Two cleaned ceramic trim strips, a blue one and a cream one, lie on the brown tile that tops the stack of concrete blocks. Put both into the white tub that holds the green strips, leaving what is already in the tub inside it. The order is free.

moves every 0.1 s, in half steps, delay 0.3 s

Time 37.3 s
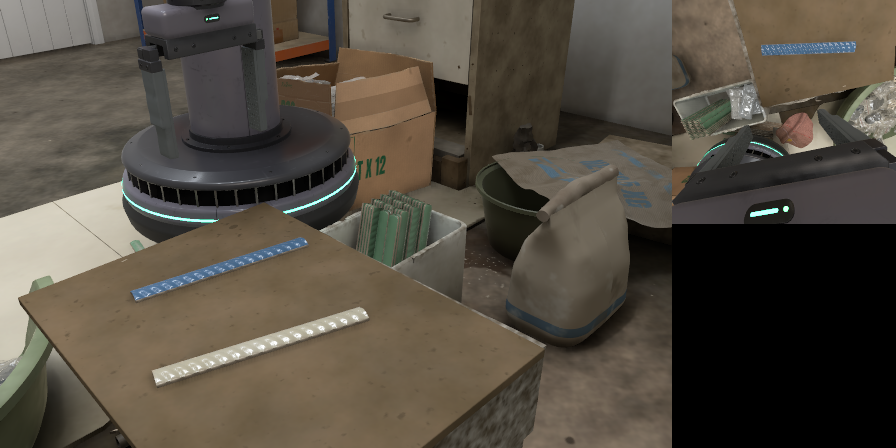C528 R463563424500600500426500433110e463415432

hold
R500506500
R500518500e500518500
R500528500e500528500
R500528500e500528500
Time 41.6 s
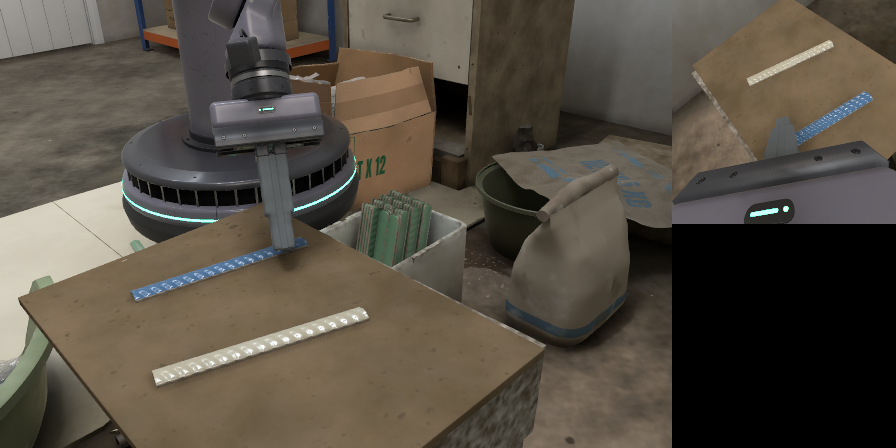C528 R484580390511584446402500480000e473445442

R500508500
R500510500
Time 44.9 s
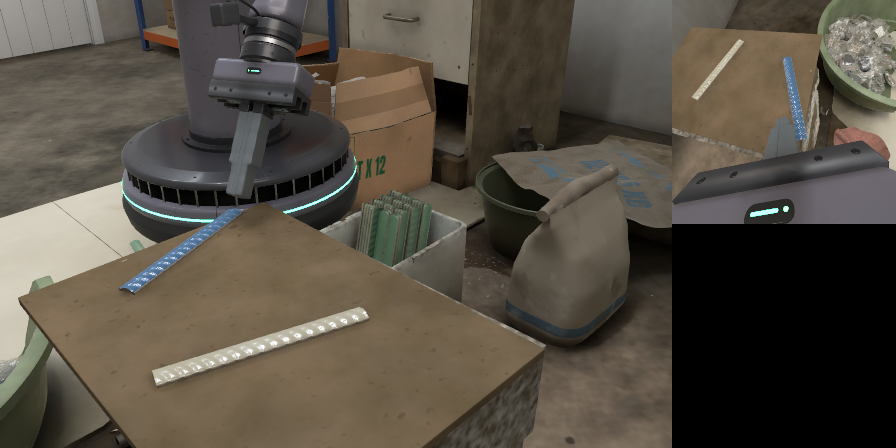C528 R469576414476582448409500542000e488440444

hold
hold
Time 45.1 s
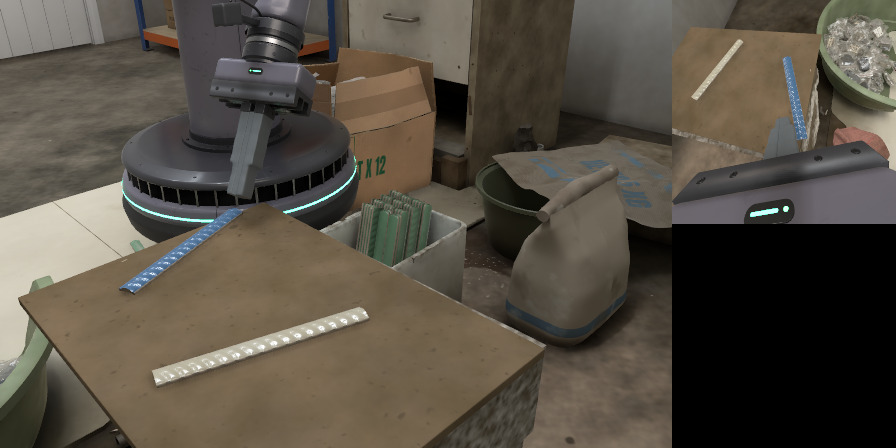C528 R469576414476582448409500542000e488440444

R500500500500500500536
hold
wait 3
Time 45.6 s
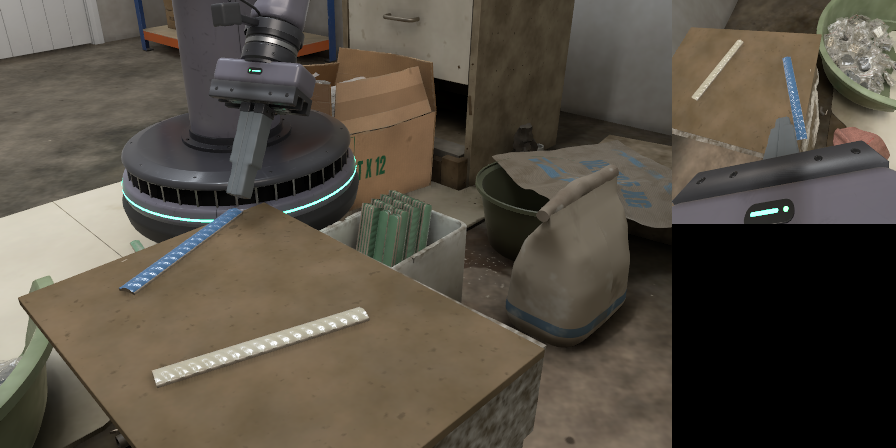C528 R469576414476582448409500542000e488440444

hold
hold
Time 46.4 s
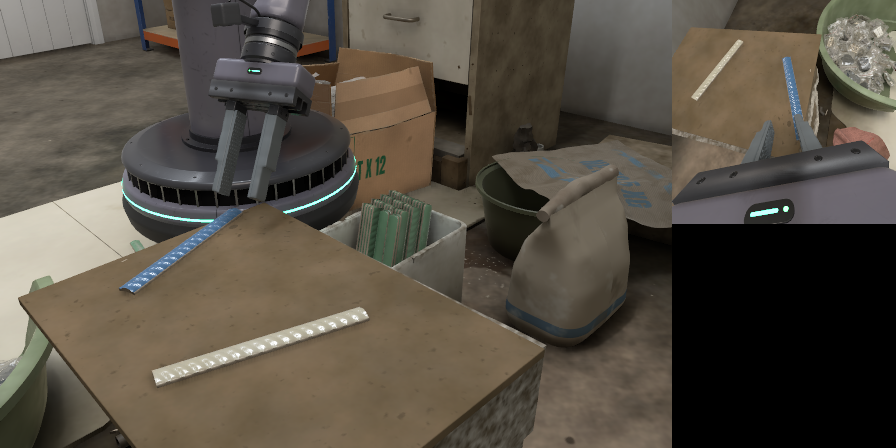C528 R469576414476582448409500542036e488440444

R486520508497502502500
R494516505
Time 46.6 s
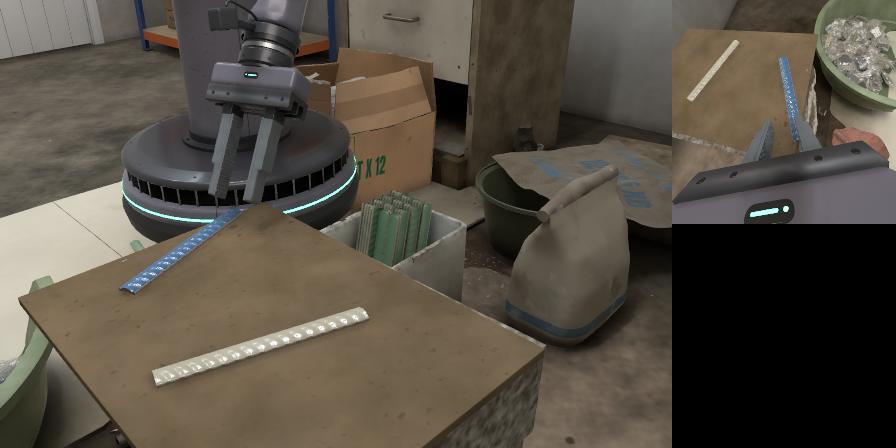C528 R467578415475581447410500543036e487443445

R498512501
R498508501
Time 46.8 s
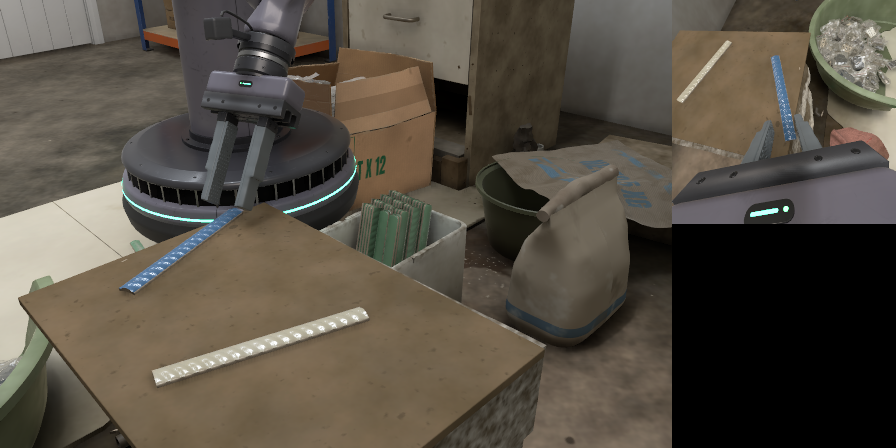C528 R465580416473580446411500545036e486446447

hold
hold
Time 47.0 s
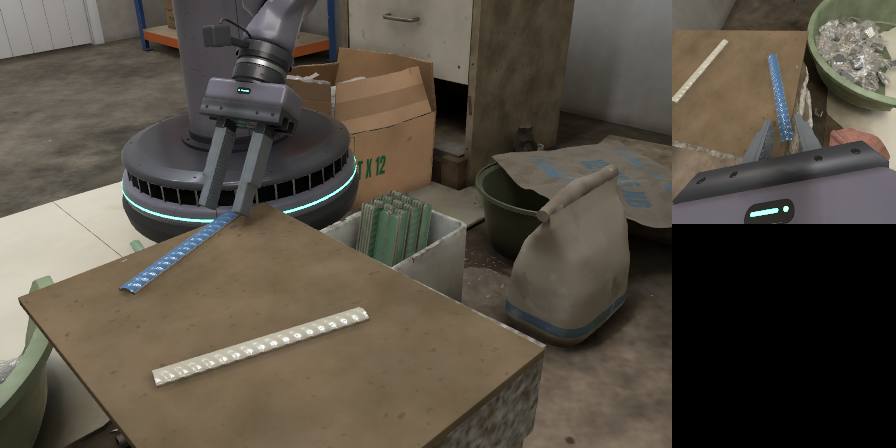C528 R464582417472579445411500545036e485448448

R500500500500500500464
hold
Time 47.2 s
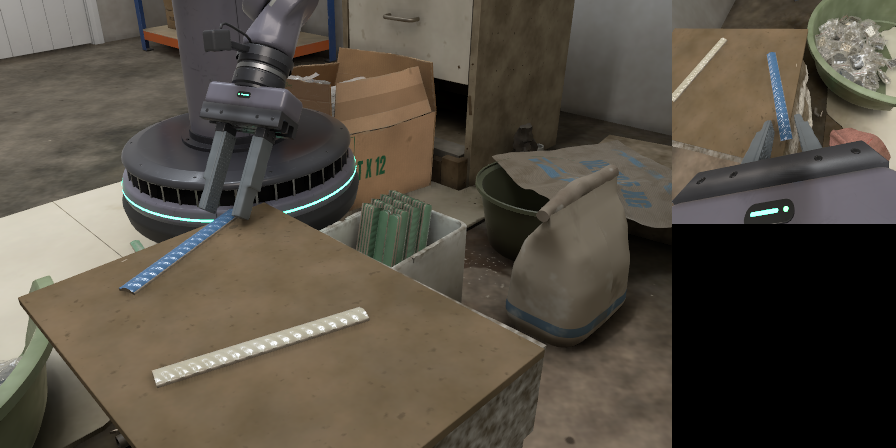C528 R464583417472579445411500545036e485449448

hold
hold
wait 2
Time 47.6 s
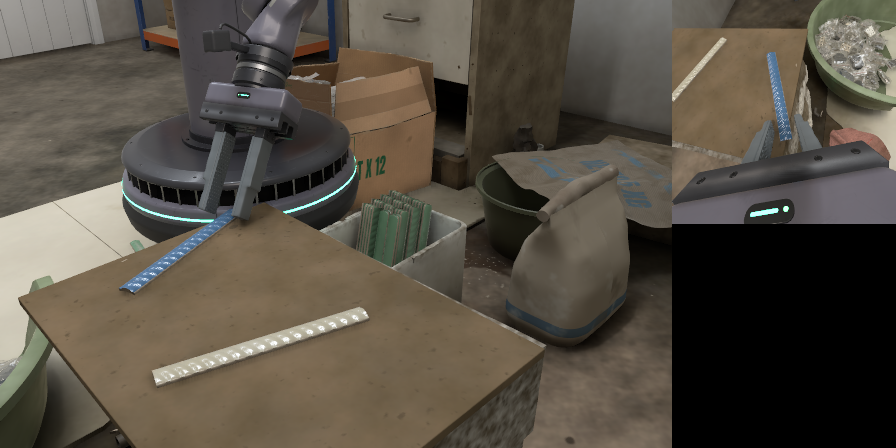C528 R464583417472579445411500545036e485450448

R502498499
R503488498502500499500
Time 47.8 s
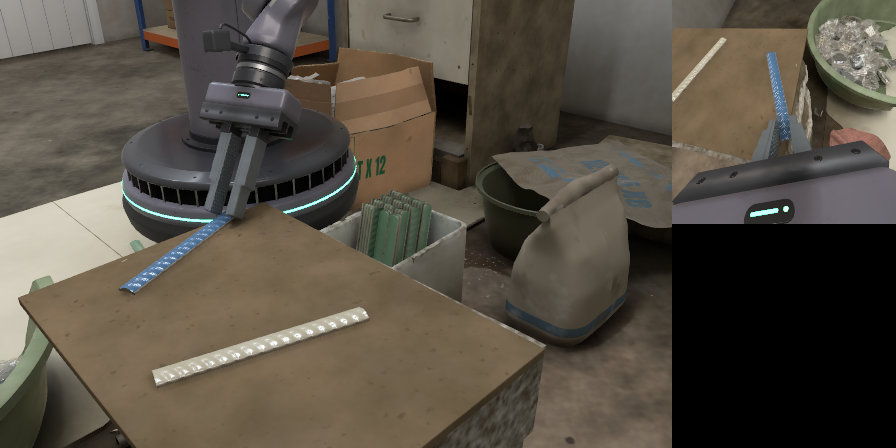C528 R464583417472579445411500545020e485450448

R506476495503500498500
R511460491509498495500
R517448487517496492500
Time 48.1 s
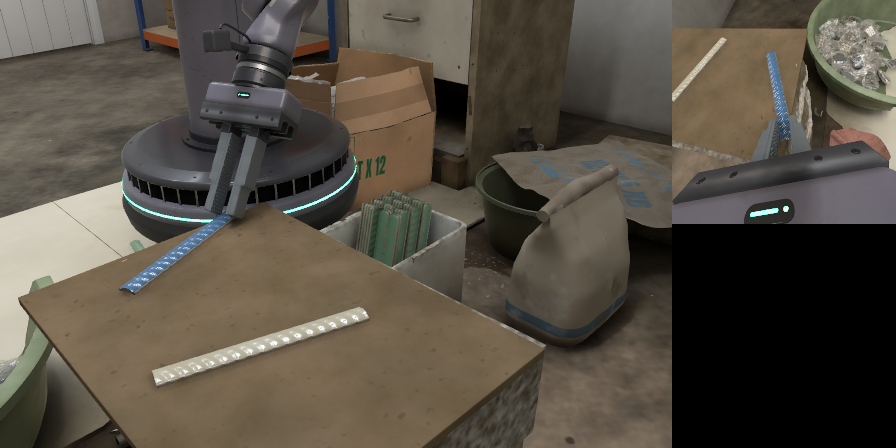C528 R464583417472579445411500545019e485449448

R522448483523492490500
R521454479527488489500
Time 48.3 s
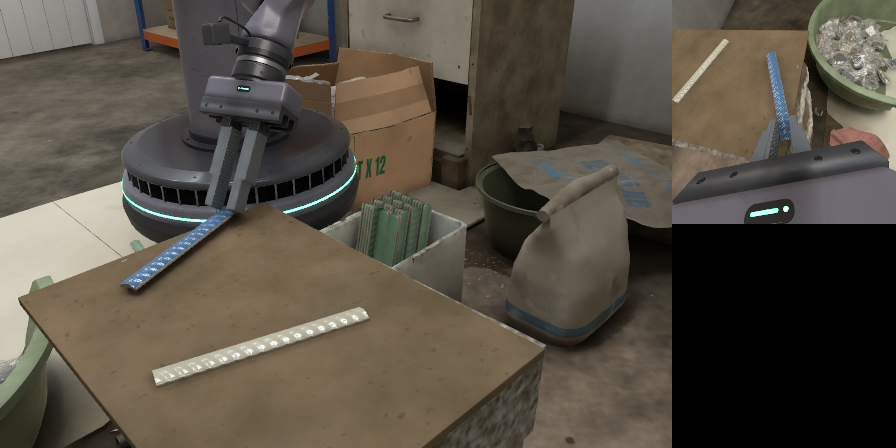C528 R464580416473580446411500545019e485446446

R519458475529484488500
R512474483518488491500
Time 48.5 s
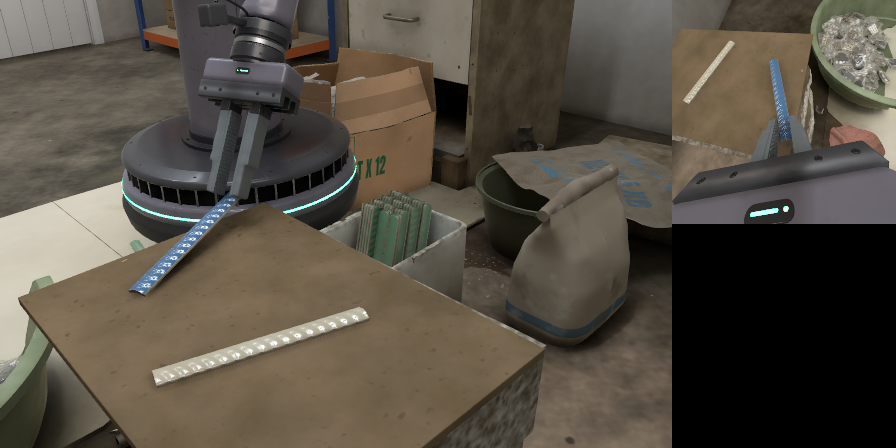C528 R466574415476584451410500543021e485438442

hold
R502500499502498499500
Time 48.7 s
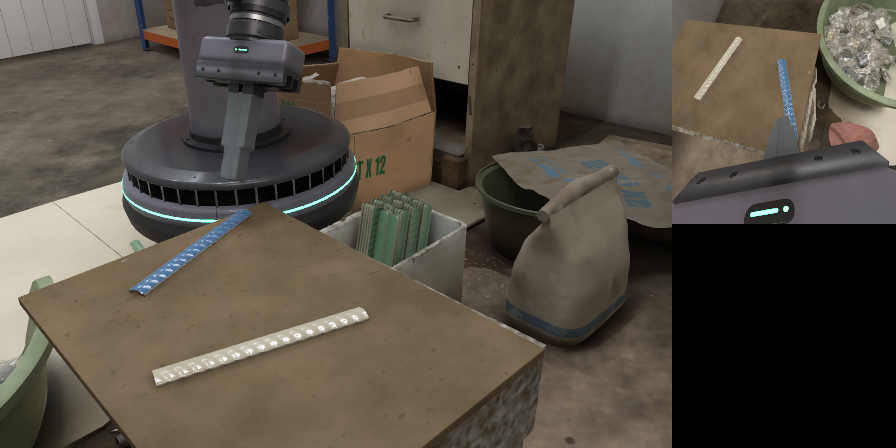C528 R469569413482589458408500539000e482429438

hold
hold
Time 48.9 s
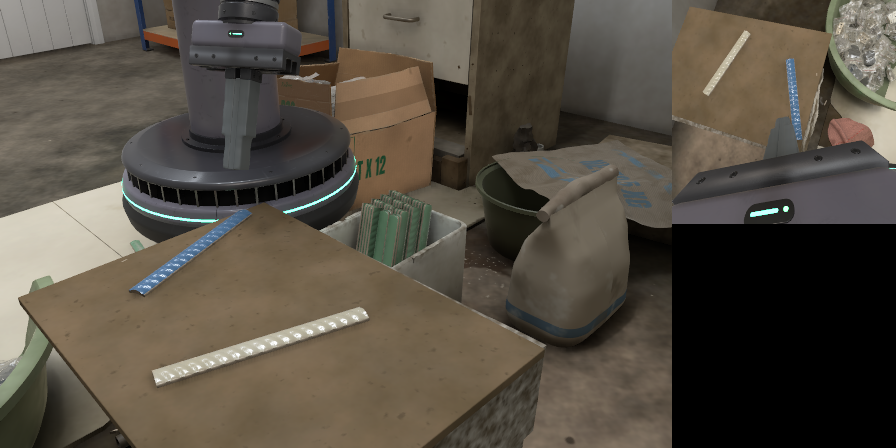C528 R470566411487592464406500535000e479423435

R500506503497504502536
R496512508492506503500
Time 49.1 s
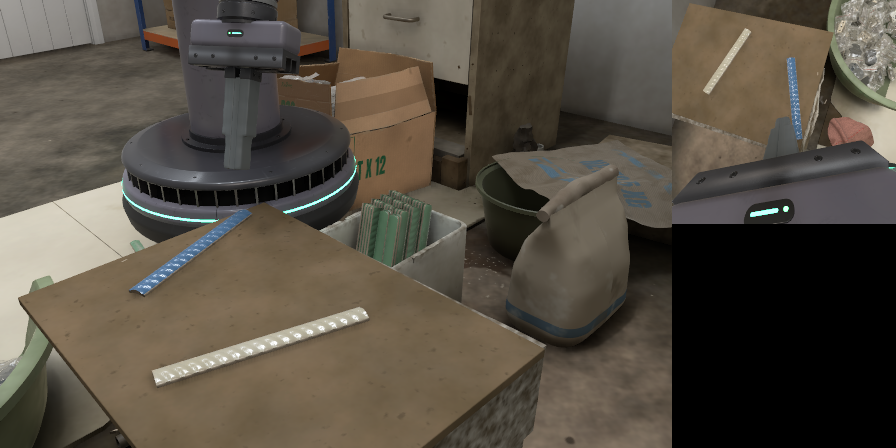C528 R470566410488593464406501534000e479423435

R494522515486510505500
R491528517480514510500
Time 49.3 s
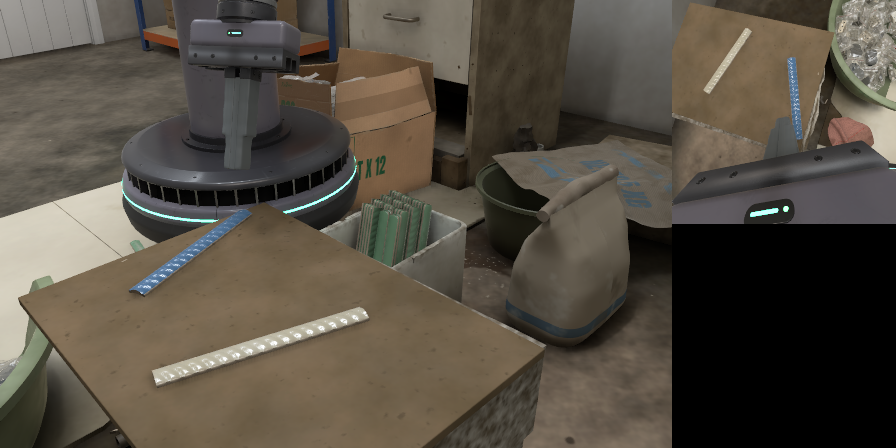C528 R470566410488593464406501534000e479423435

R490530520477514513500
R490528520476512511500
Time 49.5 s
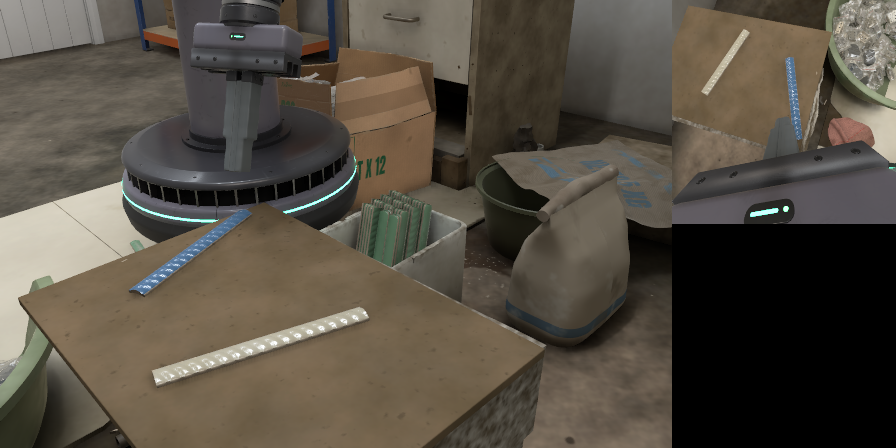C528 R470567411486591462407500536008e480425436

R492522516479508509500
R494514512485504507500
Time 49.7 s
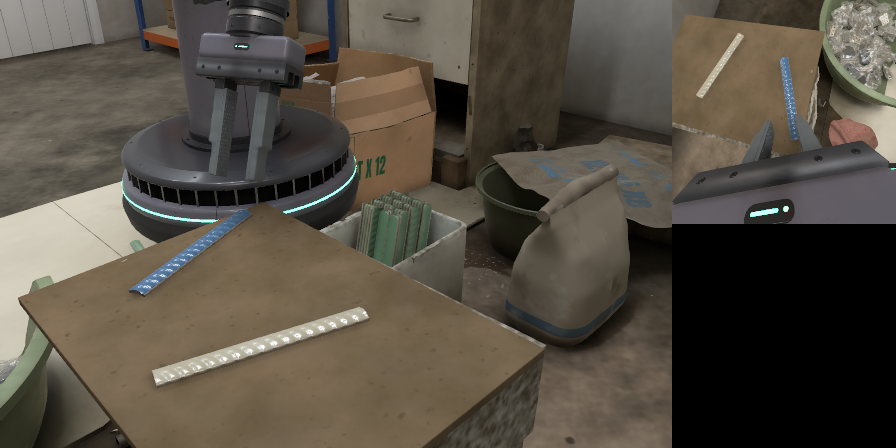C528 R469570413480588457409500541036e484431439

R498506507
hold
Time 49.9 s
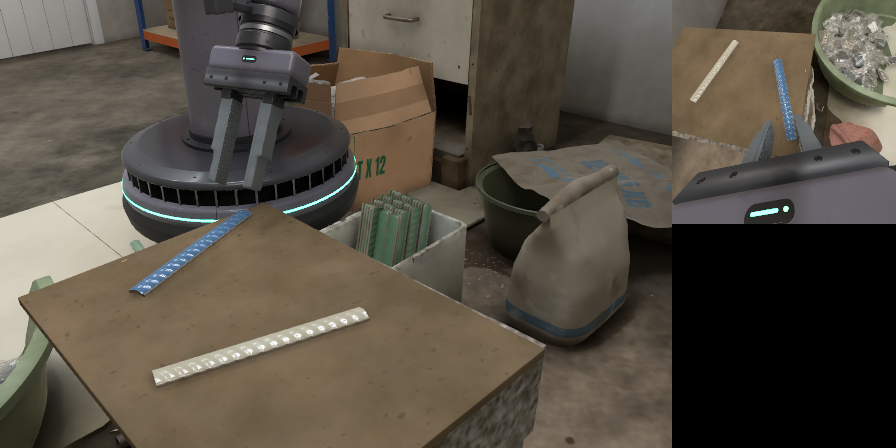C528 R468574415475583450411500545036e488437443

hold
hold
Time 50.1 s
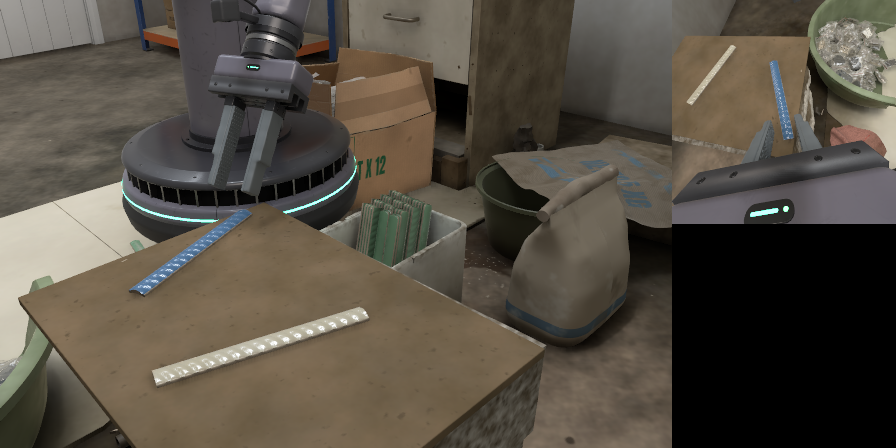C528 R467575417472579446412500547036e490442446

R498512497
R496524495
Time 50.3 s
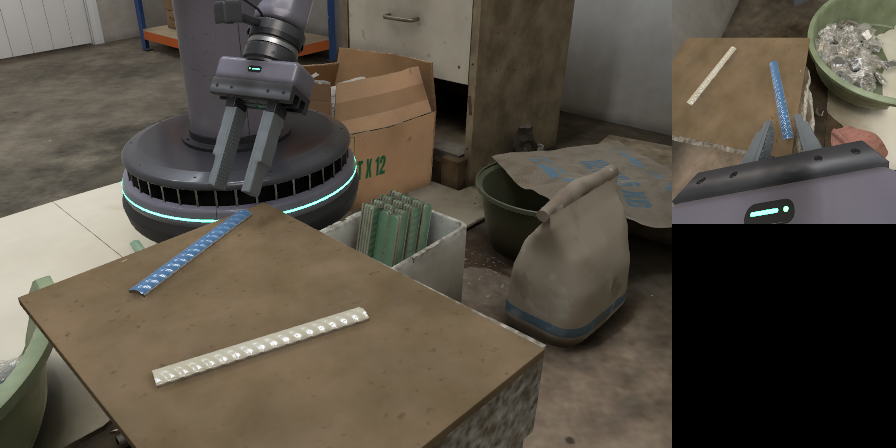C528 R467575417471579446412500547036e491442446

R498528494
R499528496
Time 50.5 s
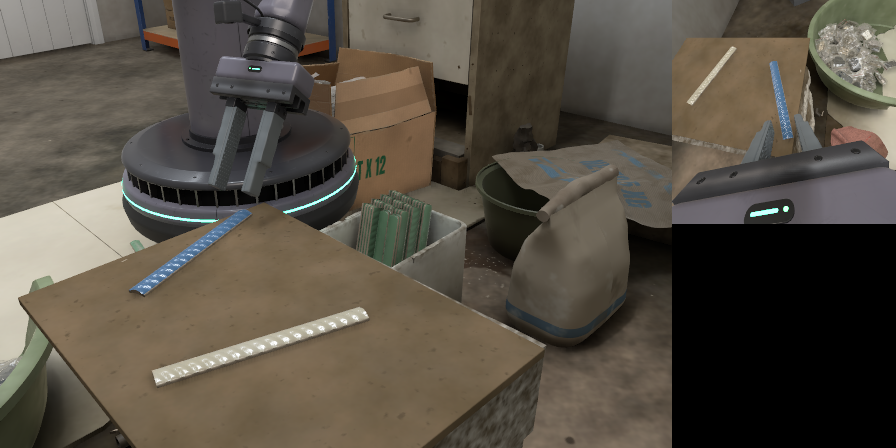C528 R467576417471579445412500547036e491442446

R499522498
R500512500
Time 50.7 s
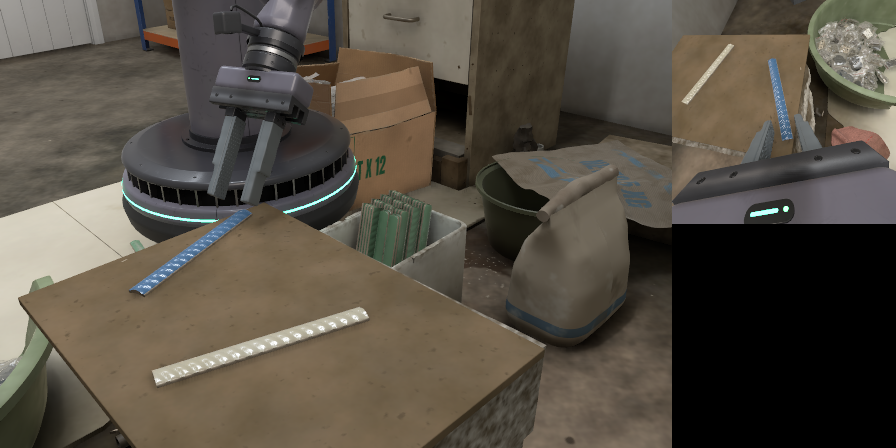C528 R467579416471579446412500547036e489445447

R501506502
hold
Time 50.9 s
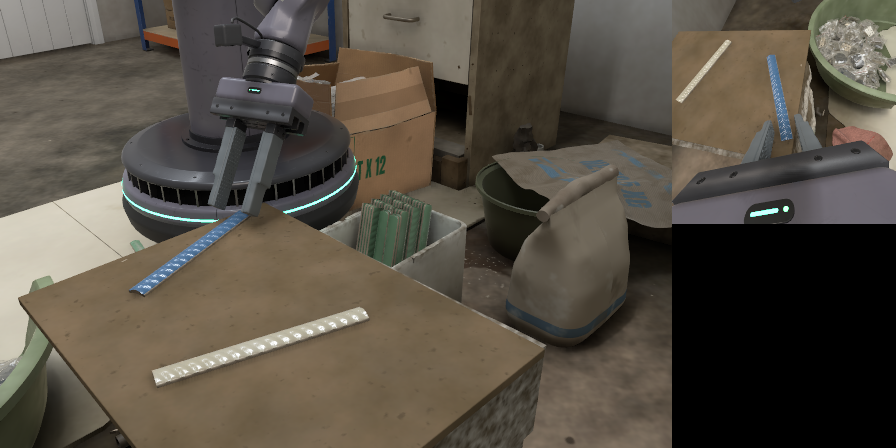C528 R467582416471579446412500547036e488448449

hold
R500500500500500500464
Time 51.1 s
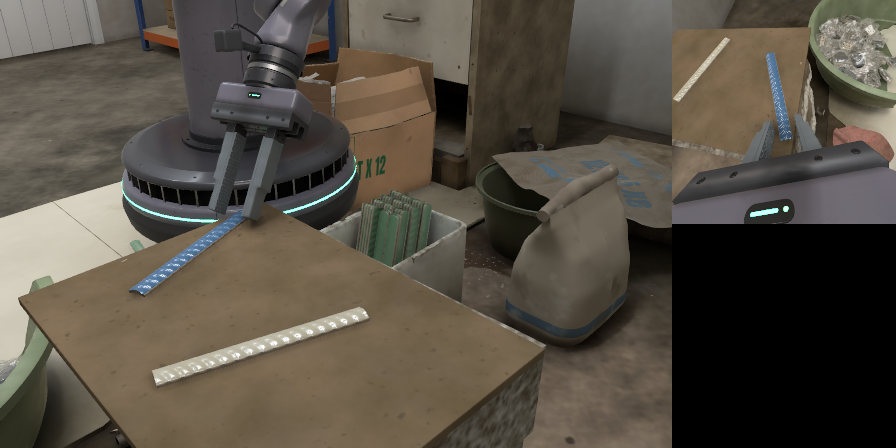C528 R467583416471579446412500547036e488449449

hold
hold
hold
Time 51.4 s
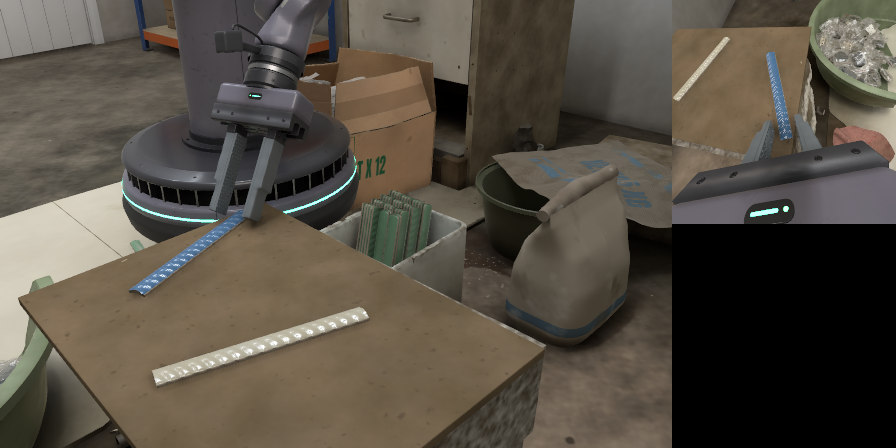C528 R467583416471579446412500547036e488450450

R500498500
R503486498502500499500
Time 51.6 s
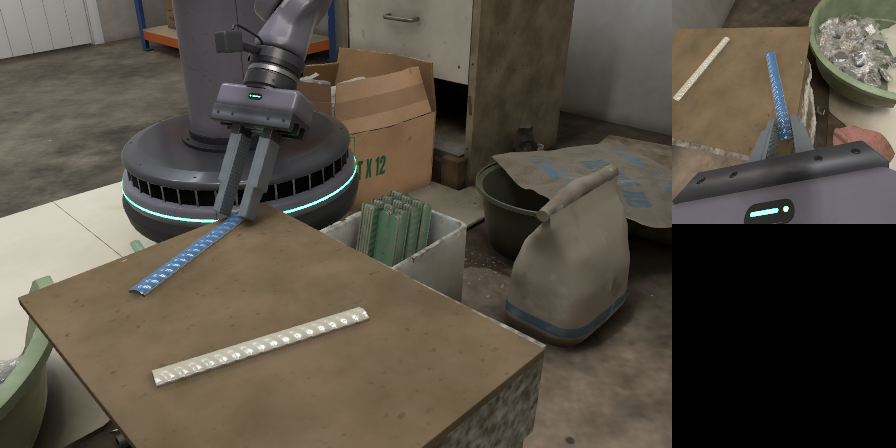C528 R467583416471579446412500547020e488450450

R505474494506500498500
R511458491512498496500
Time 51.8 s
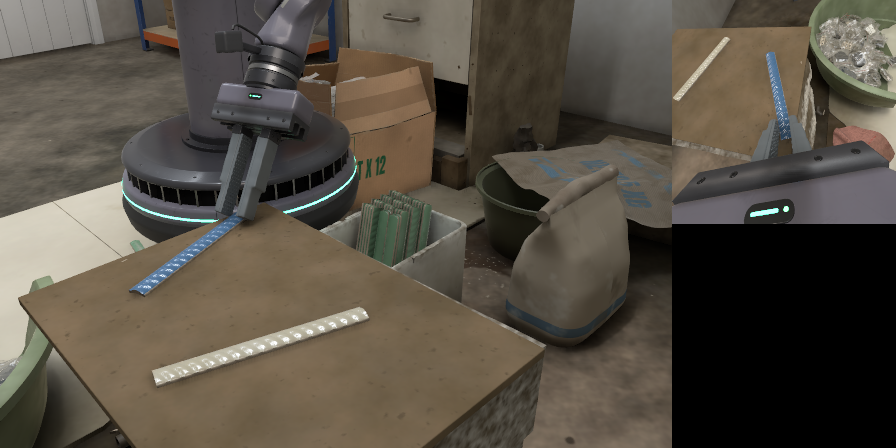C528 R467583416471579446412500547020e488450450

R516446488517496492500
R518446481523490490500
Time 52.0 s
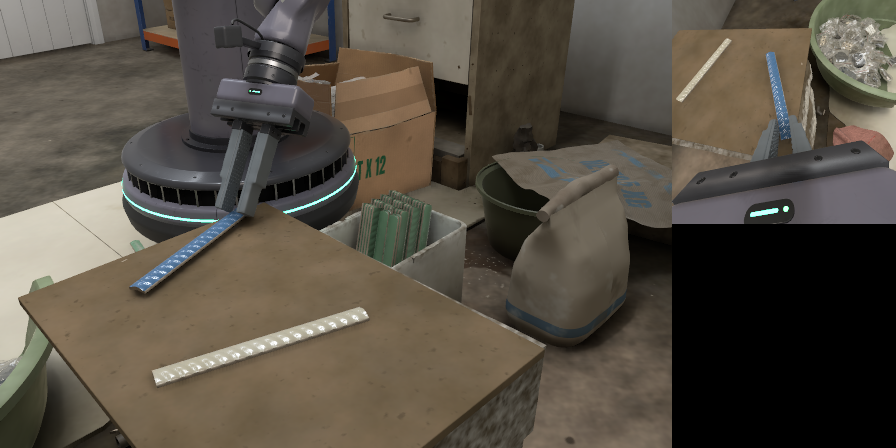C528 R467581416472580446412500547020e488448449

R519452478527486486500
R517456477527482486500
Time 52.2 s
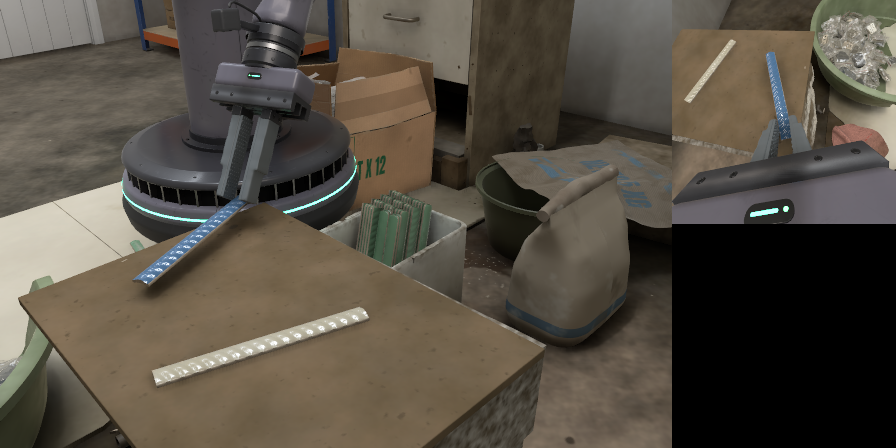C528 R469576415474583450411500545020e488442445

R515460473527480486500
R514464472526478488500
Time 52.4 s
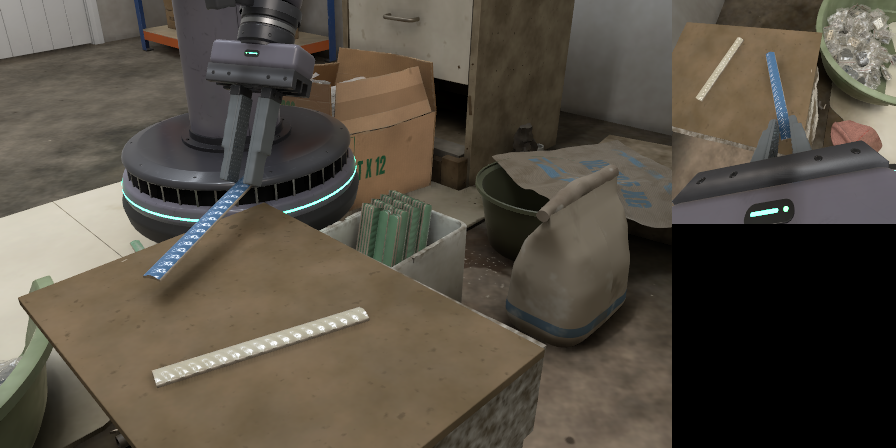C528 R471570412480588457409500541019e487432440

R514466469523476487500
R520470464521484489500
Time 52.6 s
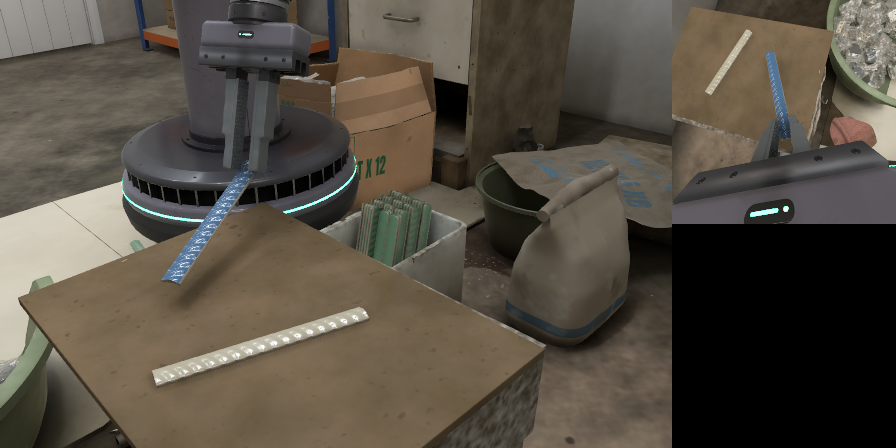C528 R473565410487593465406501535019e482424436

R532472460521492489500
R543474457519494488500
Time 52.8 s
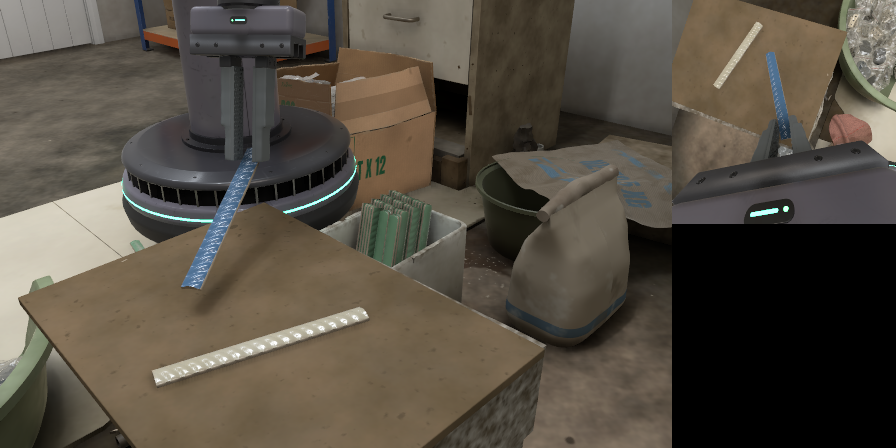C528 R474561407495596473404502527019e478418434

R543476457517492489500
R533480457515484493500
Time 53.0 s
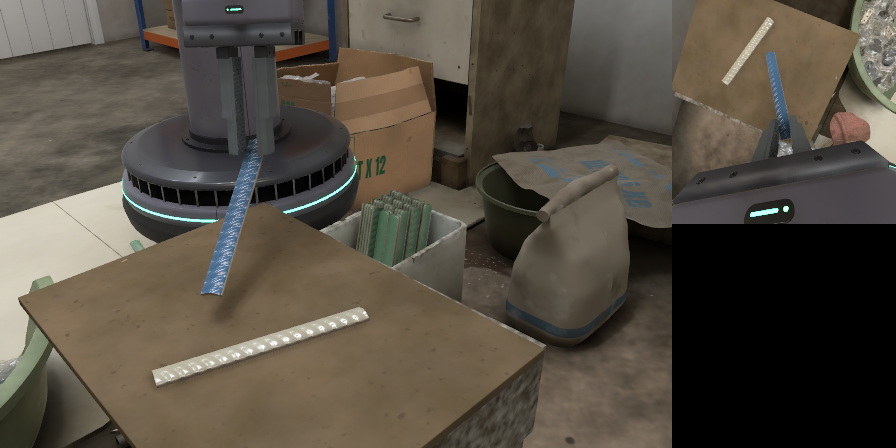C528 R477558403500598480403504522019e474414433

R518484464512474499500
R507488470510468503500
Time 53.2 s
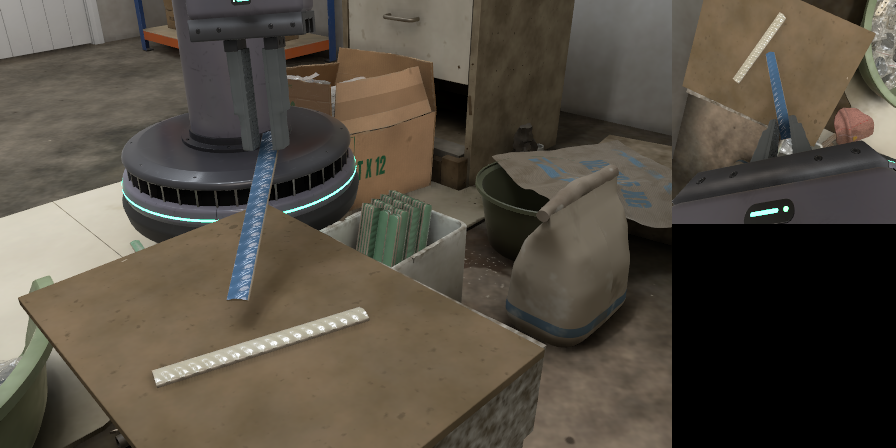C528 R482555398505599487402507520019e474412432

R504492472508466507500
R505492474506468508500
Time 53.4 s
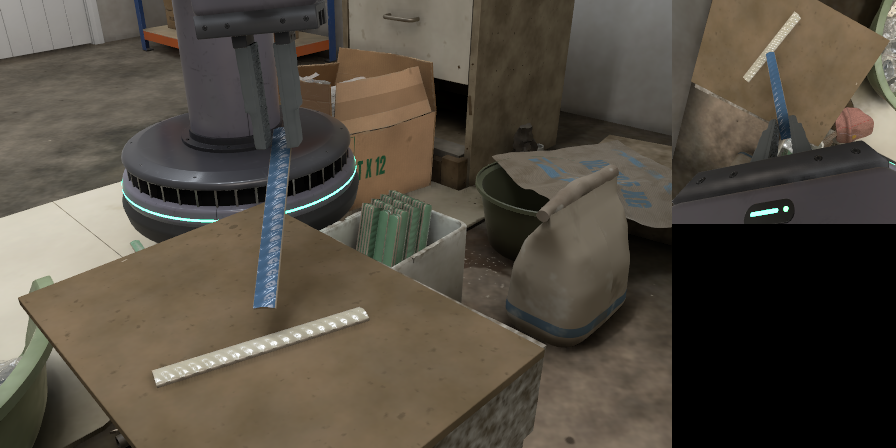C528 R485553394507600493401508513019e474413433

R504492476503470508500
R504494482500478507500
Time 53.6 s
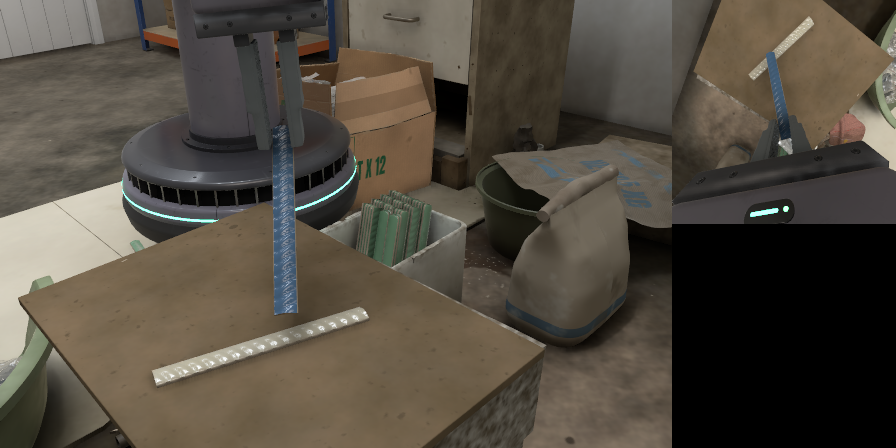C528 R485552391506600498400506500019e474415433

R503498488500486507500
R501498492
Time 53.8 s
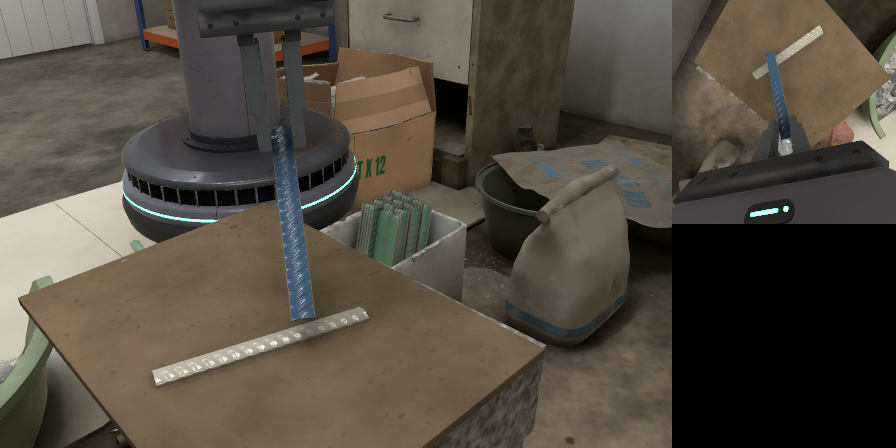C528 R486551388503600501401503488019e474418433

hold
hold
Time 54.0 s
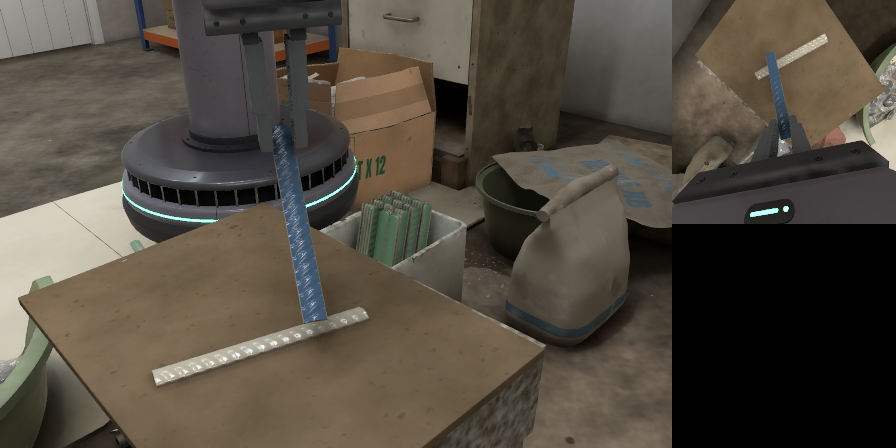C528 R486551386500600501402501481019e475419434

hold
R500508500
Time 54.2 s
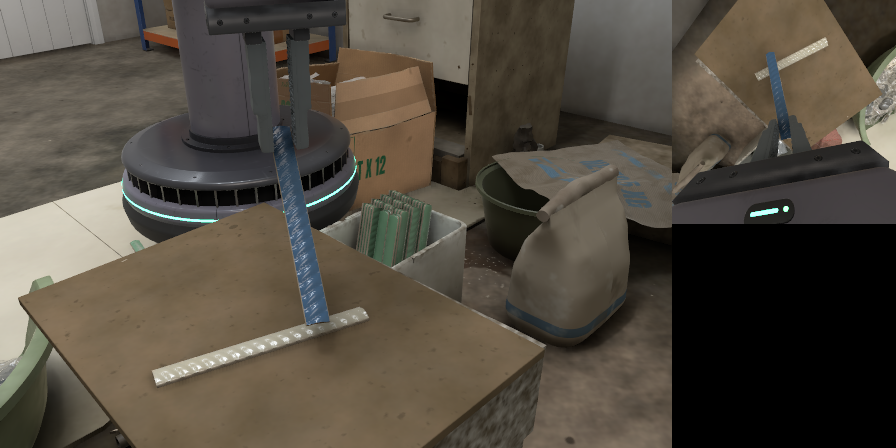C528 R486550385499600501402499479019e476421434

R502518499502500499500
R503526500
R503530500
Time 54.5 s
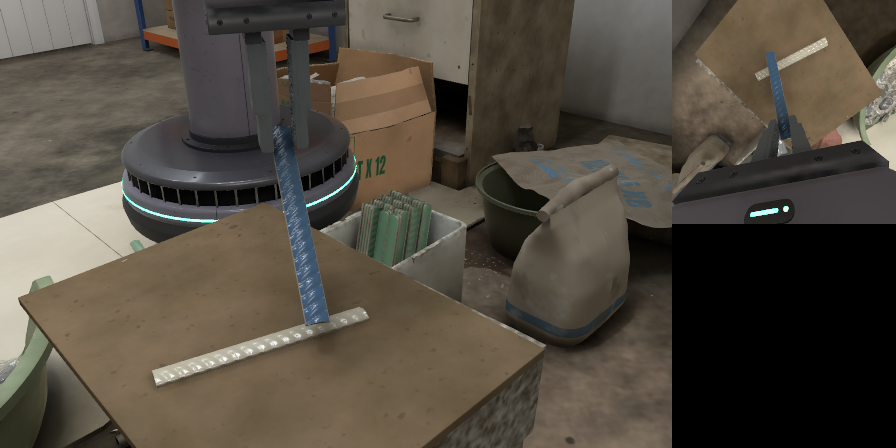C528 R486550386499600501402499479019e476421434

R500526503
R496518511
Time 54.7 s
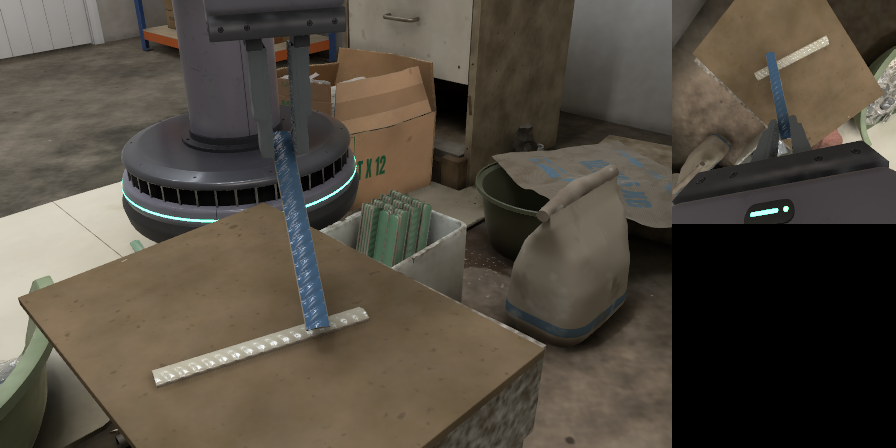C528 R486552386499600502402500479019e476423435

R490508526503500500500
R481498540507502502500
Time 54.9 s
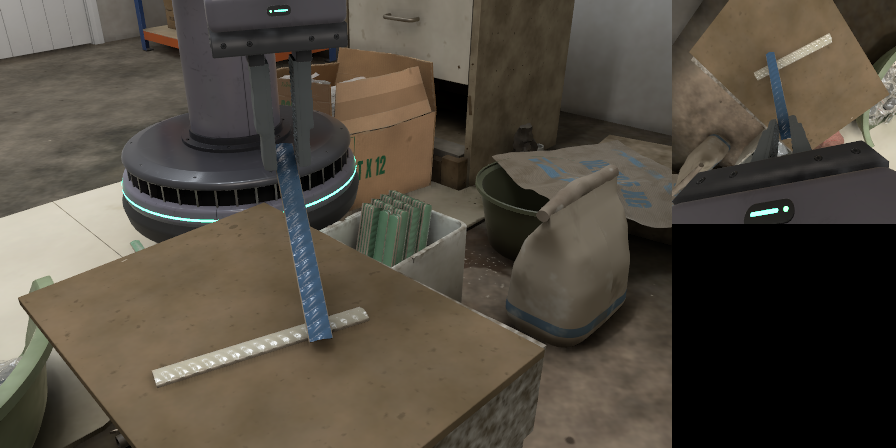C528 R486556386499600503402500479019e476428436

R474492548510504503500
R471490550511504501500
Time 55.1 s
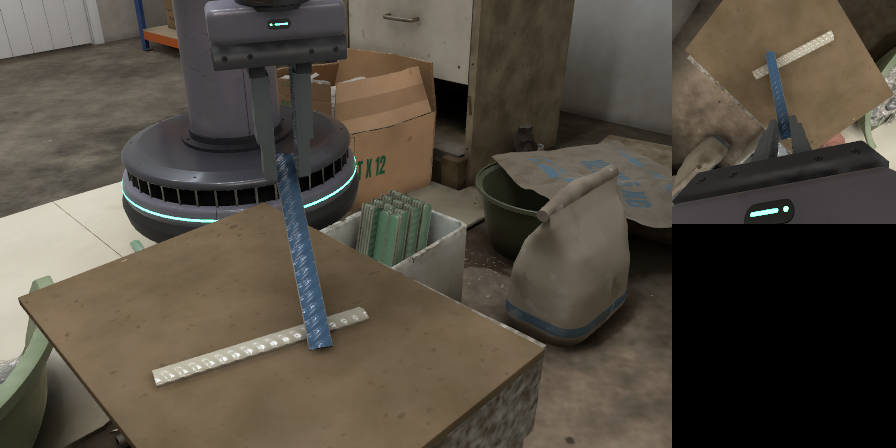C528 R486558387500600502402500479019e475429436

R467490546511506501500
R462490542510508503500
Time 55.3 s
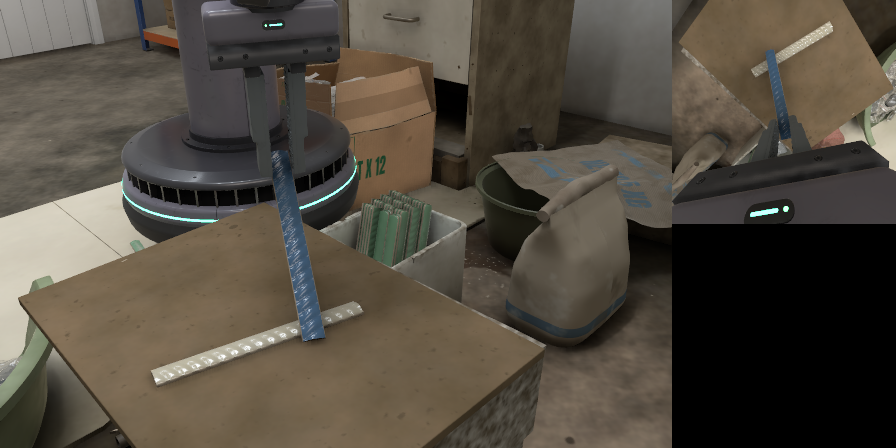C528 R484558391499600504402500480019e475426435

R457494539508508501500
R457494533508508501500
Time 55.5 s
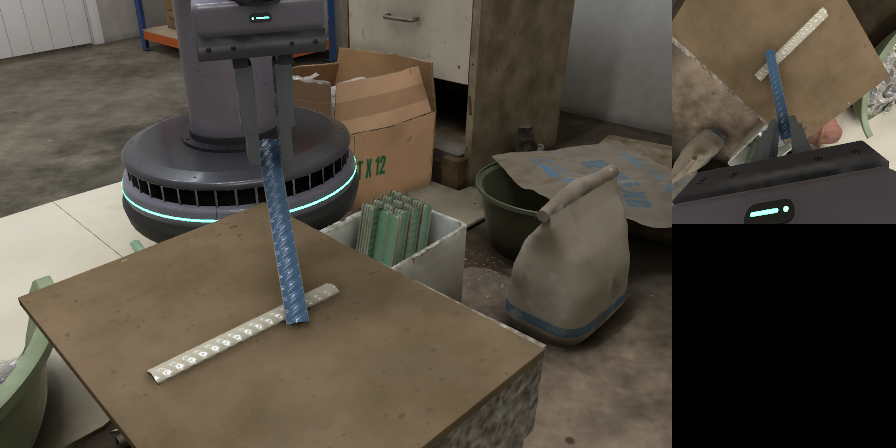C528 R481557396499600507402500481019e474422434

R460494526504508502500
R466490521501506502500
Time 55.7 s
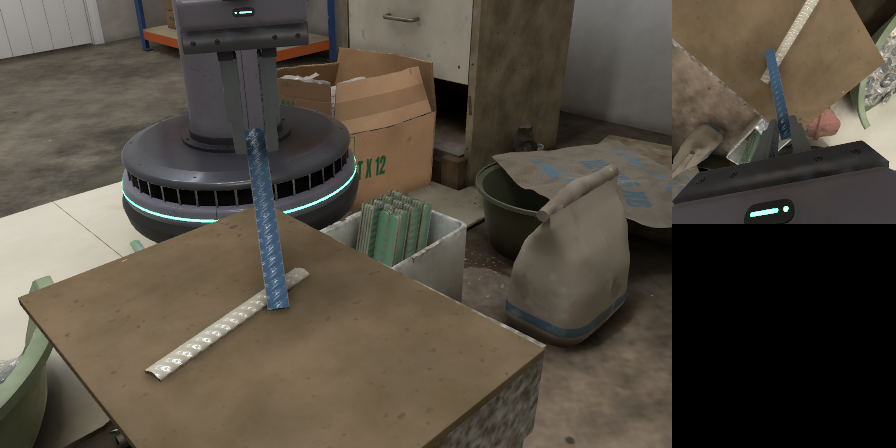C528 R477556401499599511401500484019e471419433

R480478513501504502500
R495466504
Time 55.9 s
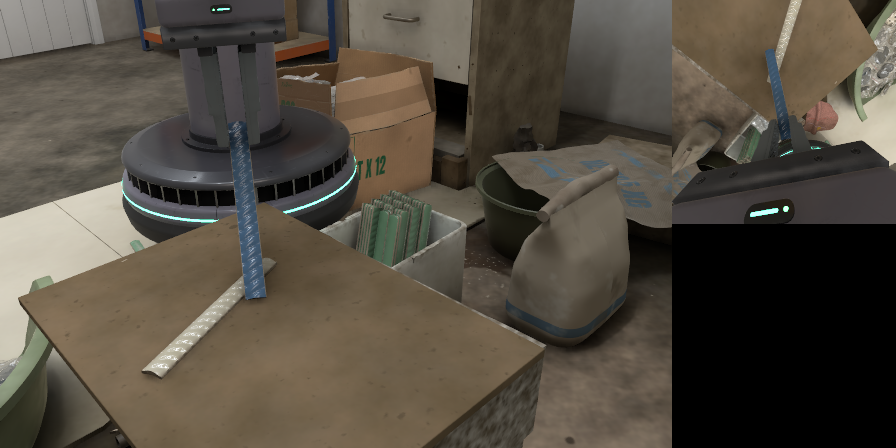C528 R472555405499599513401501487019e468417432

R502466499
R502472499
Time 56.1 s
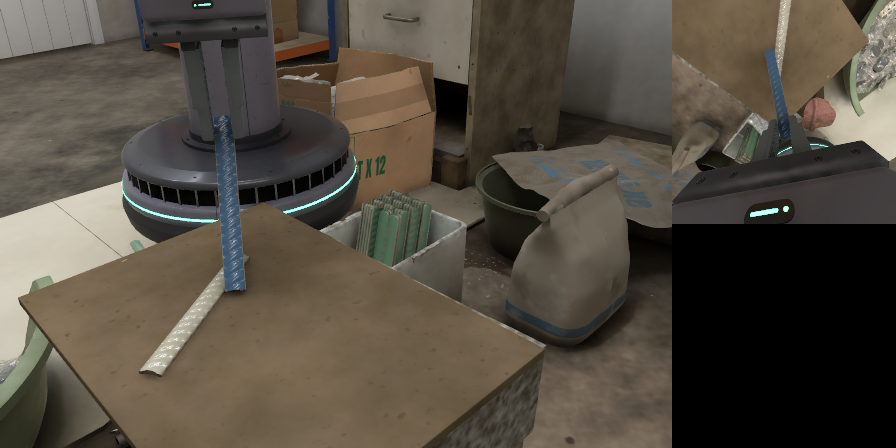C528 R468554407499599514401501490019e466414432

R500482500
R500494500
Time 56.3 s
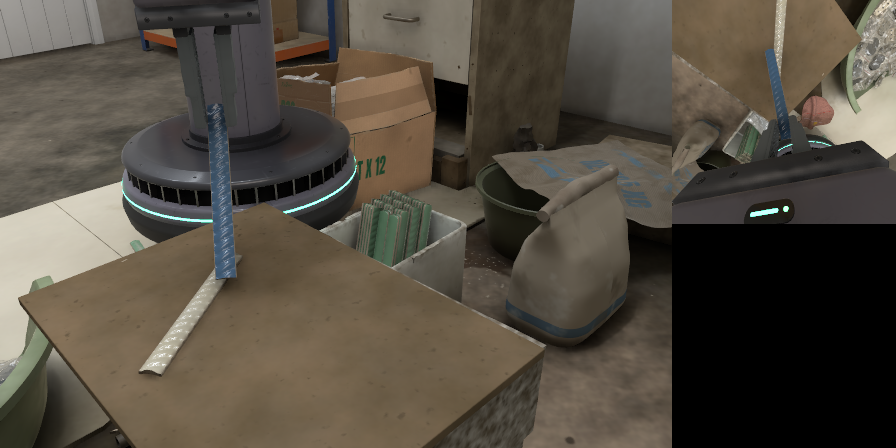C528 R467551408499599514400500491019e465410431

hold
hold
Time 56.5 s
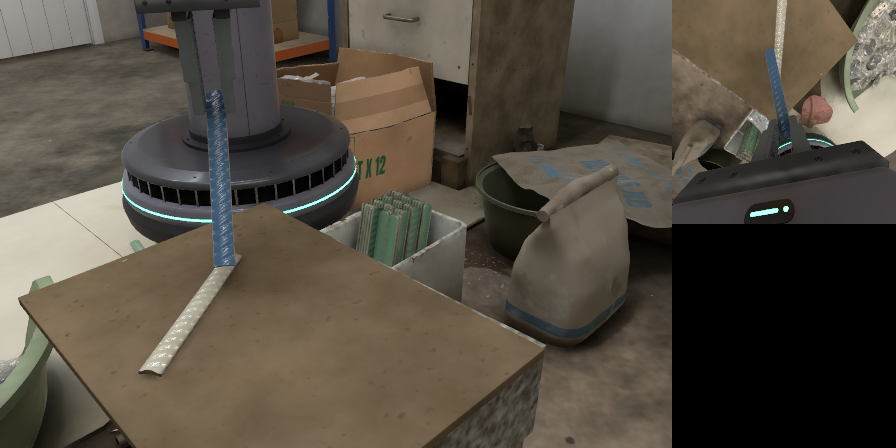C528 R467547408499599514400500491019e466407431

R509498511502504496500
R518496527505510494500
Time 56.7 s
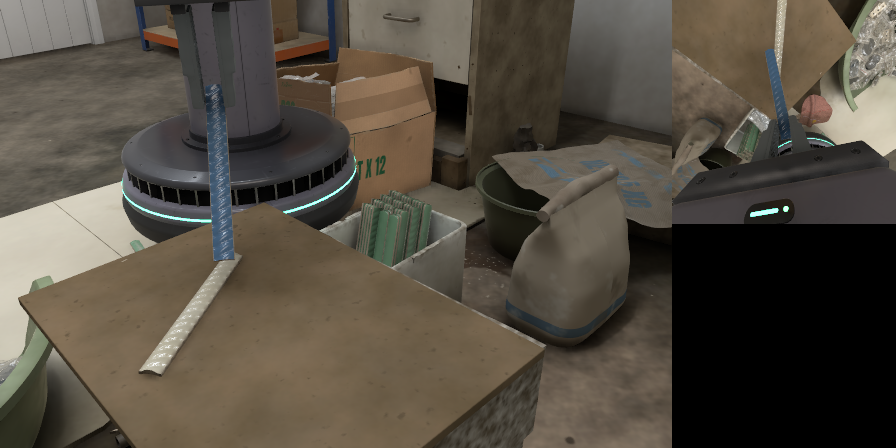C528 R467546408499599514400500491019e465406431

R529494548508520491500
R541492567511526489500
